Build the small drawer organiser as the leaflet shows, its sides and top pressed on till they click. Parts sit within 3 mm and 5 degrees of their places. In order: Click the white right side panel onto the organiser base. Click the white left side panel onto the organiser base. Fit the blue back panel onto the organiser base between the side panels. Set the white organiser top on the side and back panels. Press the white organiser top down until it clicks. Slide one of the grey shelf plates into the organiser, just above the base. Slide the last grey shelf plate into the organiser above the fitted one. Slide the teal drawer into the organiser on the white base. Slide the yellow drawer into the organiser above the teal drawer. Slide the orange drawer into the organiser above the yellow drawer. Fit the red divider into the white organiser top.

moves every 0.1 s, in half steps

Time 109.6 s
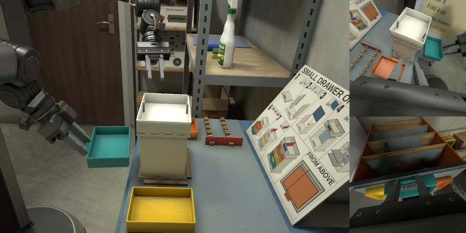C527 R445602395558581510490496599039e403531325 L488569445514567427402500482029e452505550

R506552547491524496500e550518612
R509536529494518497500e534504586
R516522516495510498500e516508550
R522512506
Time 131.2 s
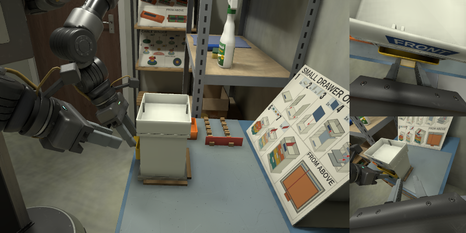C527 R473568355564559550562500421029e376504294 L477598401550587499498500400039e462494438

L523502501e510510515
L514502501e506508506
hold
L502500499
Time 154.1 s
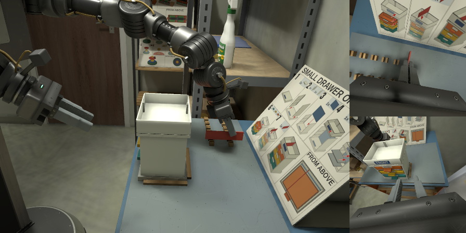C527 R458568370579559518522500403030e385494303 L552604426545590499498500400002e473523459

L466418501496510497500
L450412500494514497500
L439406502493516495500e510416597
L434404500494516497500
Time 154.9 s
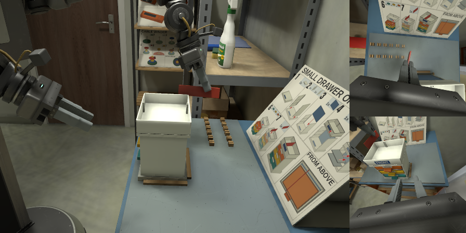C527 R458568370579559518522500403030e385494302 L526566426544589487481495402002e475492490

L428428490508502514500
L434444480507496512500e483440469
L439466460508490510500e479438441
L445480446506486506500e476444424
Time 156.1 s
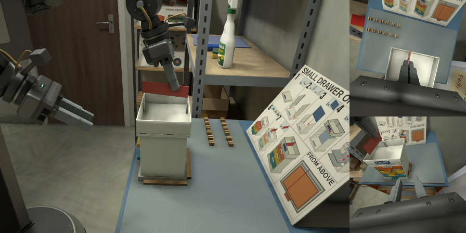C527 R458568370579559518522500403030e385494303 L504561407536593499499500400002e467476463

hold
hold
hold
L501506502502500499500
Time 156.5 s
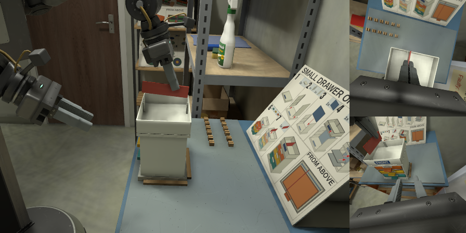C527 R457568370579559518522500403030e385494303 L504561407537593499498500400002e467476463

L501512502
L500514500
L499512498
L497512499
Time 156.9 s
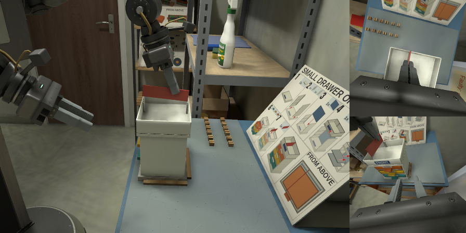C527 R458568370579559518522500403030e385494303 L504563406537593500498501400002e467478462

L498512501499500498500
L501510502
L501508502
L501506497
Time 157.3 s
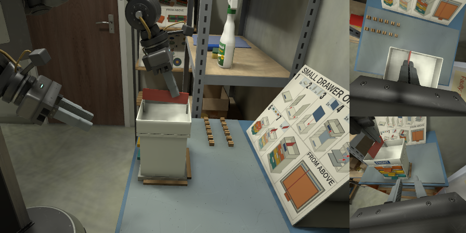C527 R458568370579559518522500403030e385494303 L504566407538593500499500400002e468479462

hold
L500502500
L500500504
L502502503
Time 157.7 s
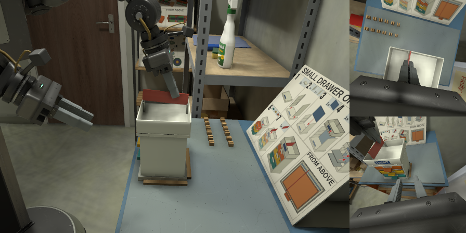C527 R458568370579559518522500403030e385494303 L504566407538593499498500400002e468480462

L504500500
L504502500
L503502498501500497500
L502502499502500495500
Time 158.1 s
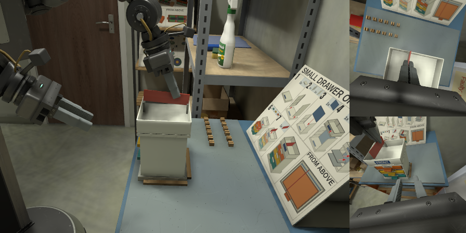C527 R457568370579559518522500403030e385494303 L505566407538592500498501400002e468480462

L502502499501500493500
L502502499499500494500
L500504500499500494500
L500502500500498496500
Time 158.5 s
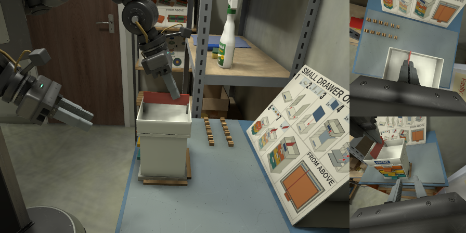C527 R457568370579559518522500403030e385494303 L504567407542591500499500400002e468480462

L500502500501496497500
L500502500500502500500
L501502502499506498500
L499502503
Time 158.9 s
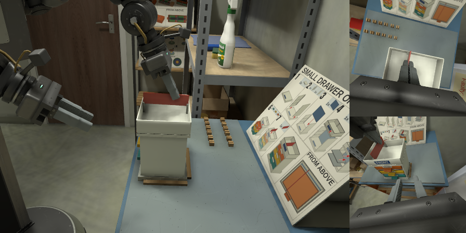C527 R458568370579559518522500403030e385494303 L504567407543590499498500400002e468480462

L498504501500500496500
L500506500
L500506500
hold
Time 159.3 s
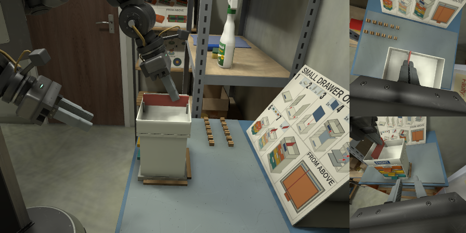C527 R458568370579559518522500403030e385494303 L504568407544590499498500400002e468481462

hold
hold
L500508500
L500514500
L500520500
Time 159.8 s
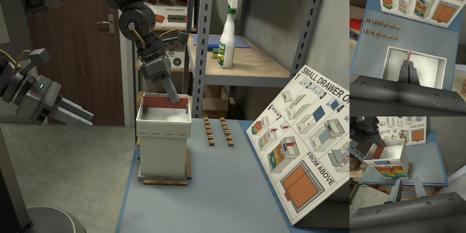C527 R457568370579559518522500403030e385494303 L504569407544590499498500400002e468482461

L500520500
L500518500
L500512500
hold
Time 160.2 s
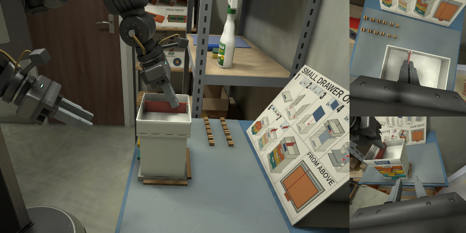C527 R458568370579559518522500403030e385494303 L504573407544590499498500400002e469484461

hold
L500502500500498500514
hold
hold
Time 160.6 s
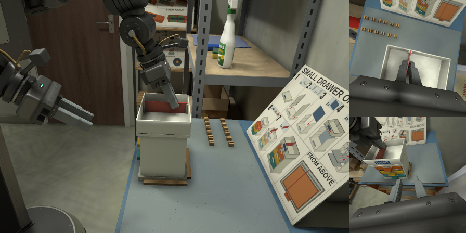C527 R457568370579559518522500403030e385494303 L504573407544590500499500400008e469484461

hold
hold
hold
hold
hold
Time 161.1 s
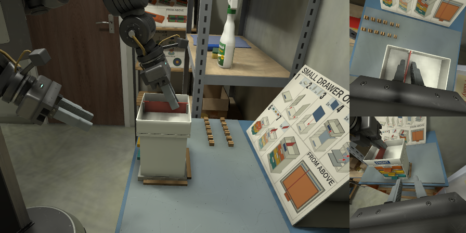C527 R458568370579559518522500403030e385494303 L504573407544590500499500400016e469484461

L497486499
L496472500
L492454502500502500500e489464504
L489446501500502500504
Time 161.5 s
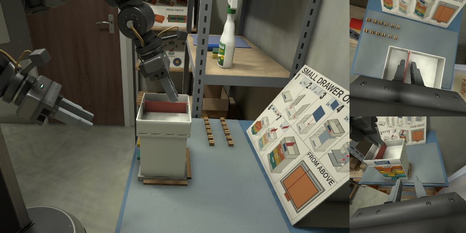C527 R458568370579559518522500403030e385494303 L503567407545590499498500400016e468480461

L488454502499506498500
L486474503499510498511
L484486504500518496500
L478492505498526492512
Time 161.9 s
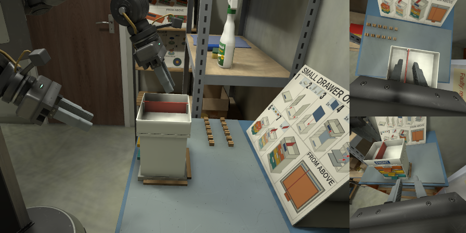C527 R458568370579559518522500403030e385494303 L500561407547588494488500401033e467475465

L468492509495536491500
L460490511494544490511
L453492515494548490500
L450494516491548489508
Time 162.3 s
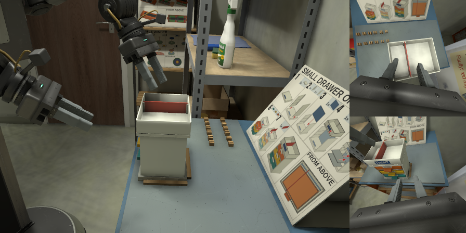C527 R457568370579559518522500403030e385494302 L491560410549584476458498409056e468474477

L448498517490548487500
L448500517490548485500e506518586
L446500518490546485500e506528586
L446500518487544484500e506540588
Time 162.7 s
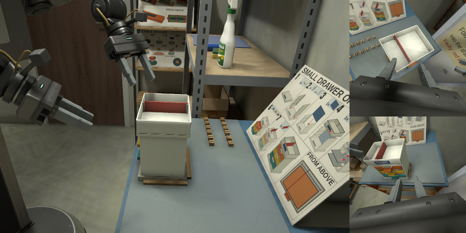C527 R458568370579559518522500403030e385494303 L480559413545576453430498429058e470477495

L454502516487536484500
L462504514489528488500
L473502508492520490500
L482502505496514493500
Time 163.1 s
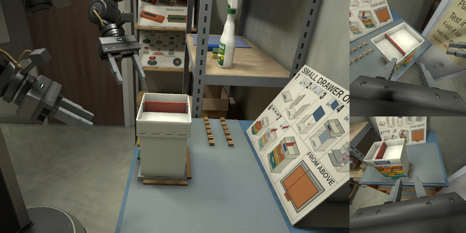C527 R458568370579559518522500403030e385494302 L473560416542569440418500443058e471486508

hold
hold
hold
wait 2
L498498501
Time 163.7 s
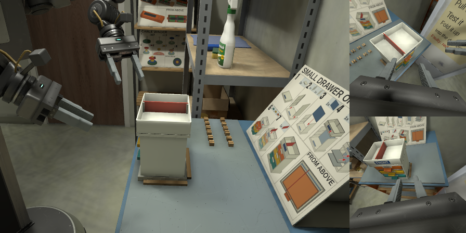C527 R458568370579559518522500403030e385494302 L473560416541568439417501445058e471488510

hold
hold
hold
hold
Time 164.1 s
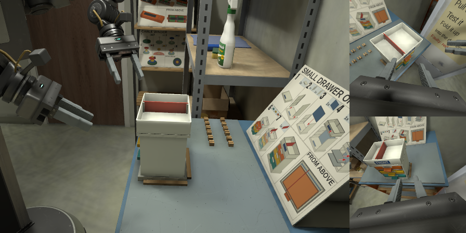C527 R458568370579559518522500403030e385494303 L472560416541568439417501445058e471487510

hold
hold
hold
hold
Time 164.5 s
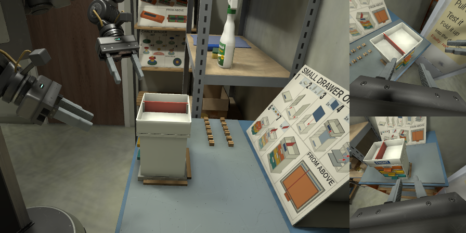C527 R458568370579559518522500403030e385494303 L472560416541568439417501445058e471487510

hold
hold
hold
L500500500
done
